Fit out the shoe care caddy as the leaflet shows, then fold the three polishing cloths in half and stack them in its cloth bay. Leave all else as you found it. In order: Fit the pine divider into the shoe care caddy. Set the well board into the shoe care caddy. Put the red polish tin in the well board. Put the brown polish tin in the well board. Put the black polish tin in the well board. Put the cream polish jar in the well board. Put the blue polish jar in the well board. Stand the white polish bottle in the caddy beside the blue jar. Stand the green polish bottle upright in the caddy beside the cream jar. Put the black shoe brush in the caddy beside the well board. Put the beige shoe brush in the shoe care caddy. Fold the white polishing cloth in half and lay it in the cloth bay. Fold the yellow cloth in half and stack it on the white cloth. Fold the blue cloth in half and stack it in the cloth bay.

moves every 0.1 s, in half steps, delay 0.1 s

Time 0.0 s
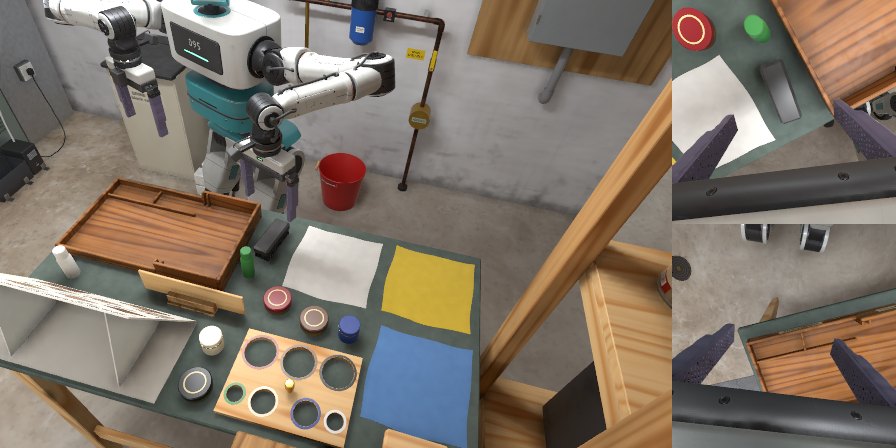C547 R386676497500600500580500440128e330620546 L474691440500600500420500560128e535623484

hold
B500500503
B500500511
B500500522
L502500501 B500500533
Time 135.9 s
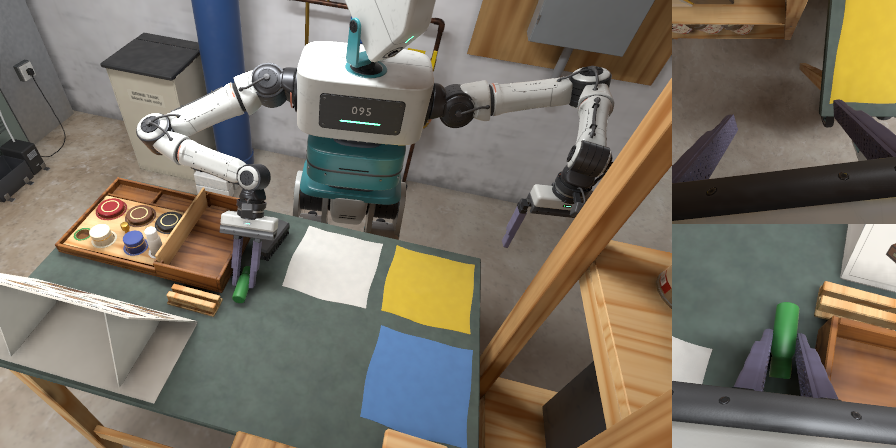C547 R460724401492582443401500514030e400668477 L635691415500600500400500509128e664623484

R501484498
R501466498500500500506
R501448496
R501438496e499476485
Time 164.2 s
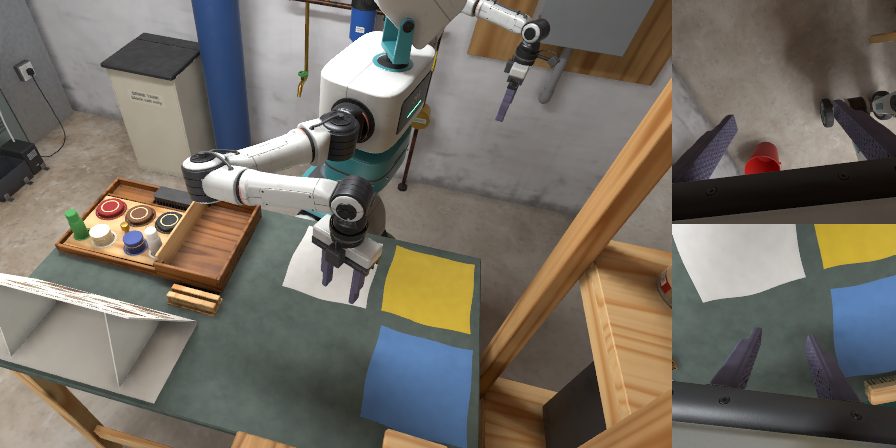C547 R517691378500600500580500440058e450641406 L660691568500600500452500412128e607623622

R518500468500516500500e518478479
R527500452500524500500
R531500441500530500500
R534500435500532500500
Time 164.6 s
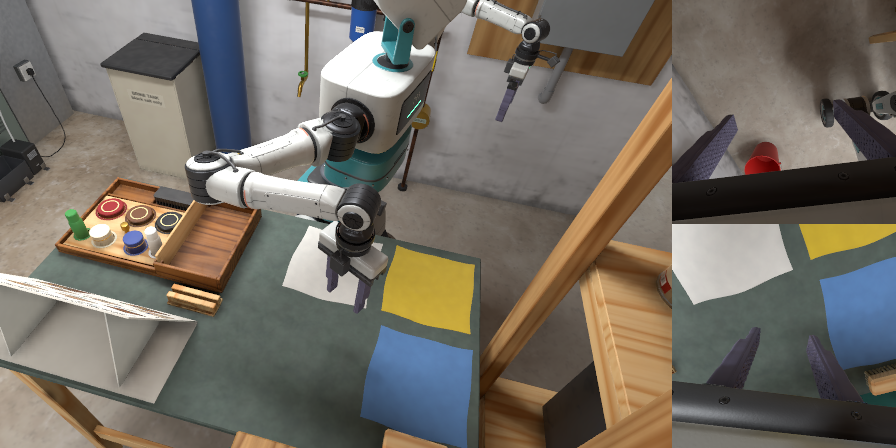C547 R521691371500600500572500431062e453638401 L660691568500600500452500412128e607623622

R536498434498534499500
R536498434498534499500
R535500436498532499500
R534500435498532499500
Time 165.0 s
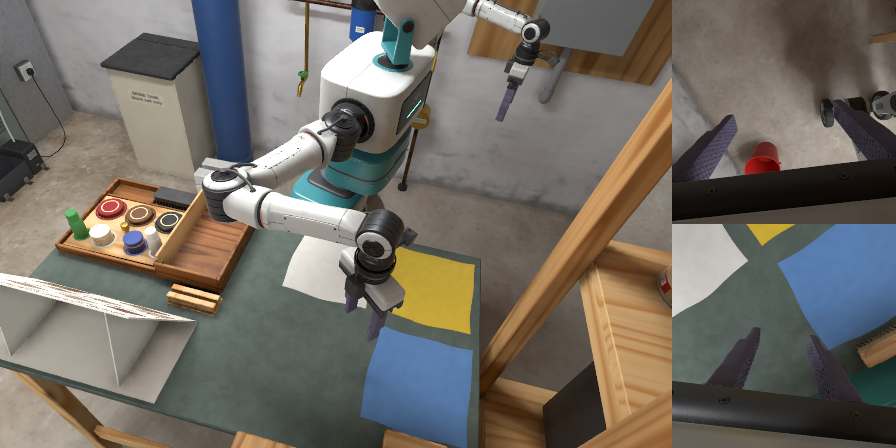C547 R528691357500600501552501415062e464639391 L660691568500600500452500412128e607623622

R534500435498532499500
R535500436497532501500
R535498436497532501500
R535498436498532499500
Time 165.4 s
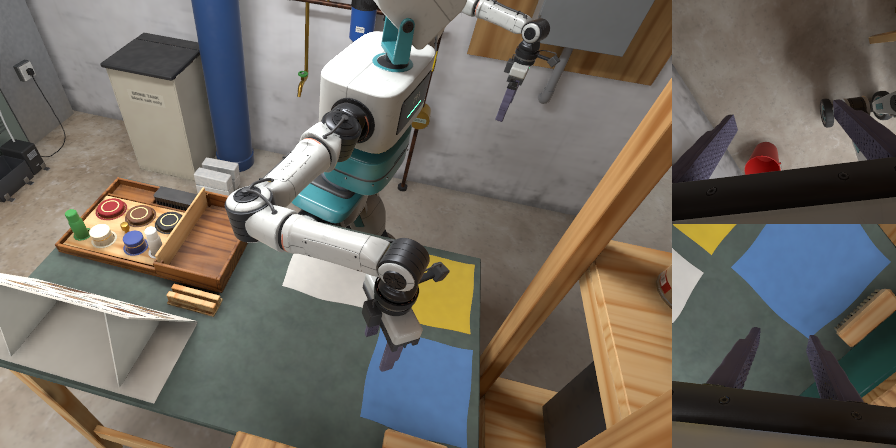C547 R536691343500600501530501404062e476642383 L660691568500600500452500412128e607623622

R534498435498532499500
R534500434498532499500e568504475 Le500498500
R536498434498532499500
R534496434497534501500
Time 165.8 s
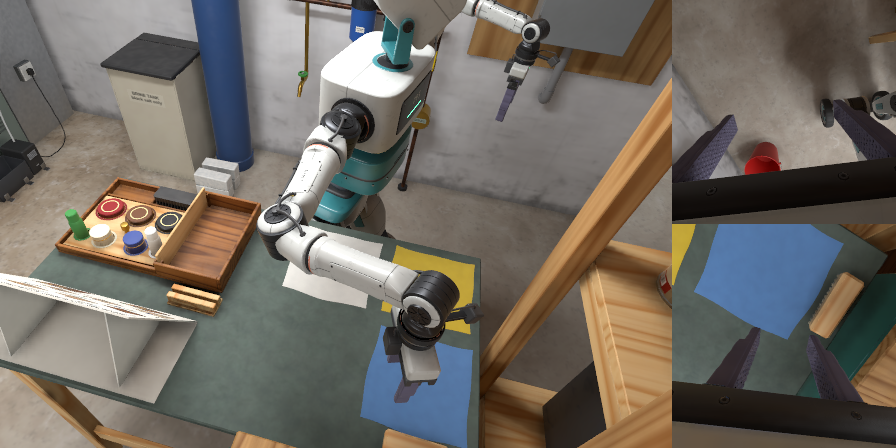C547 R544691328500600501505501400062e491645377 L660691568500600500452500412128e607623622

R534500435497532501500
R531506443496528501500
R526514452496524501500
R517528464498514499500
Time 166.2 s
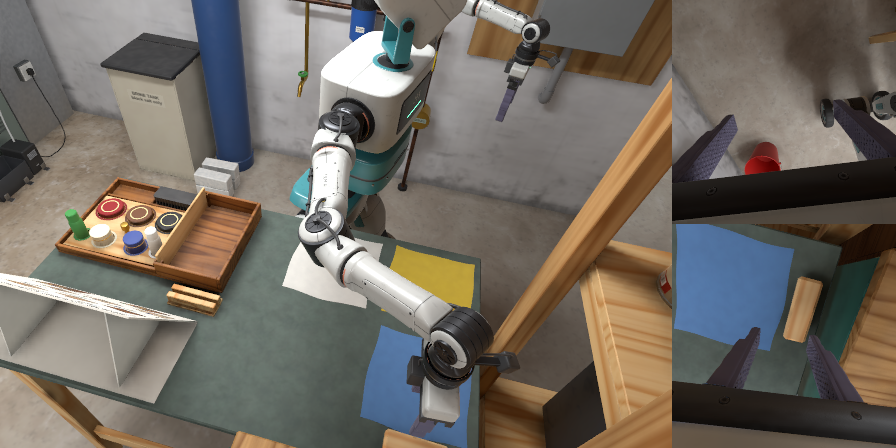C547 R551691315500600501480501402062e510644373 L660691568500600500452500412128e607623622

R511540474
R507538481
R504526489
R502512494
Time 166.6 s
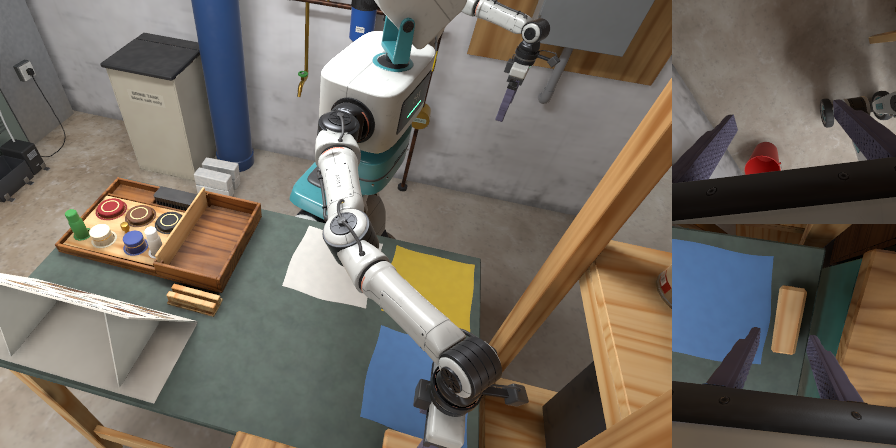C547 R554699309500600501474501403062e519644374 L660691568500600500452500412128e607623622

hold
hold
R500512500
R500524500
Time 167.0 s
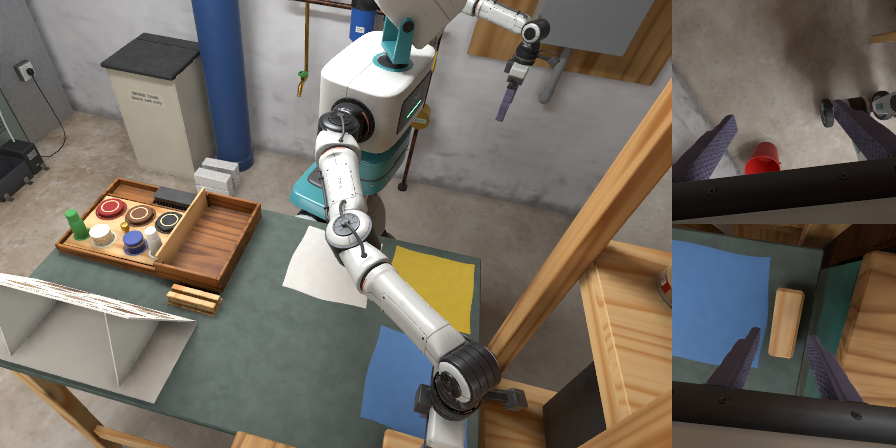C547 R554700308500600500475500403062e519644374 L660691568500600500452500412128e607623622

R501536498
R501544498
R498548499500502500500
R498548499
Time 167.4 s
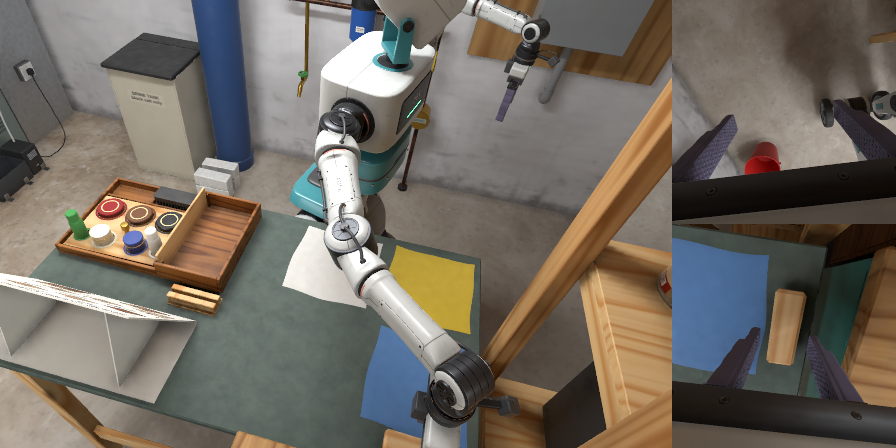C547 R554706308500600500474500403062e519648374 L660691568500600500452500412128e607623622

R501544498
R501538498
R500528500
R498518499
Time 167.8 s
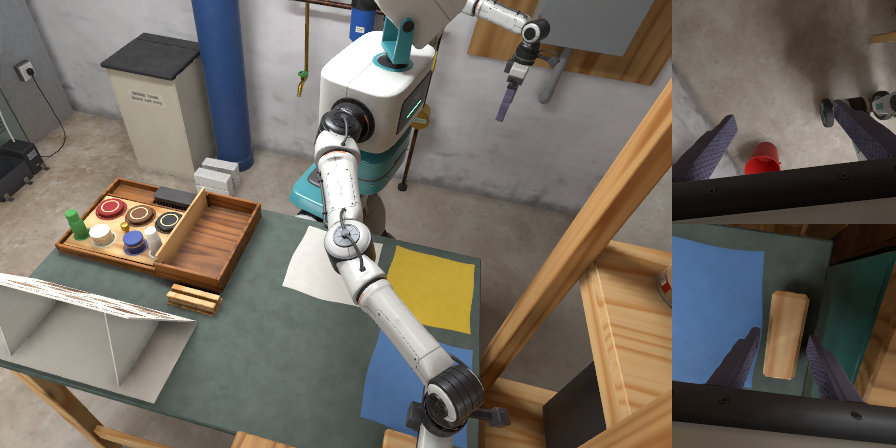C547 R554717308500600500474500404062e519652374 L660691568500600500452500412128e607623622

R498508499
R500504500
hold
hold
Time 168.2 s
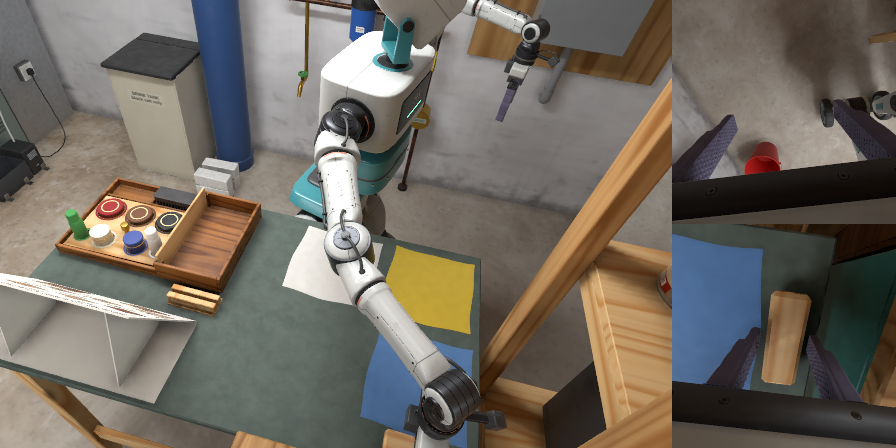C547 R554720308500600500474500404062e519653374 L660691568500600500452500412128e607623622

R500500500500500500495
hold
hold
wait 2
R500500500500500500495
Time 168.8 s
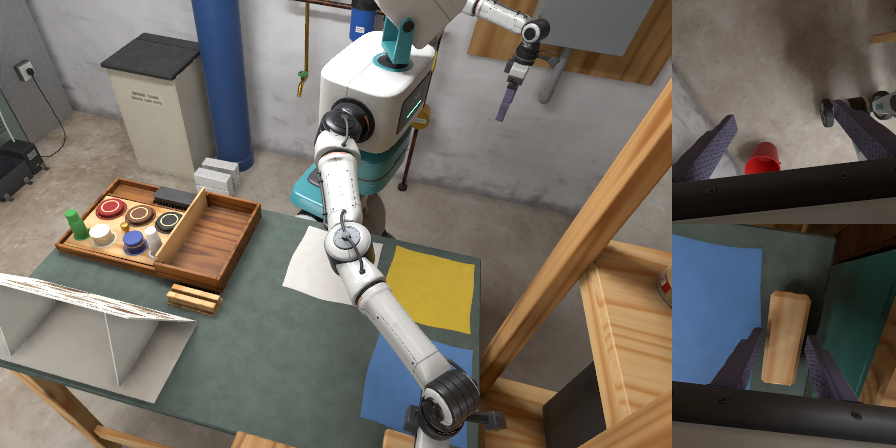C547 R554720308500600500474500404057e519653374 L660691568500600500452500412128e607623622

hold
R500500500500500500495
hold
R500500500500500500495
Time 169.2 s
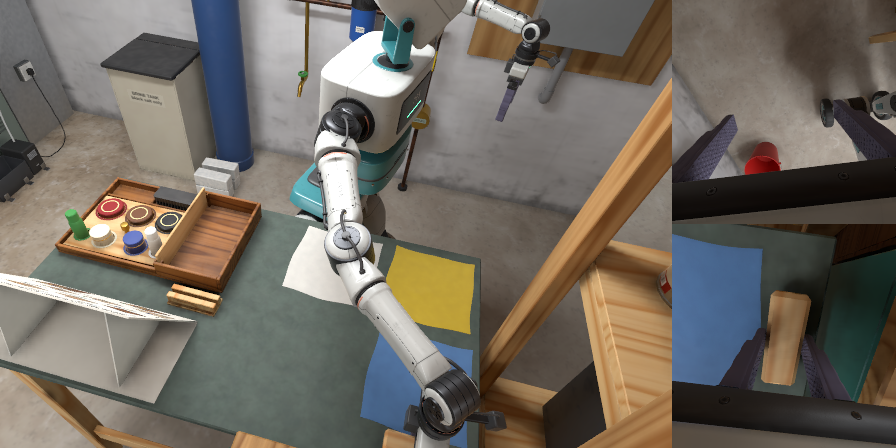C547 R554720308500600500474500404047e519653374 L660691568500600500452500412128e607623622

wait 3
R500500500500500500495
hold
hold
R500480500
R499458502
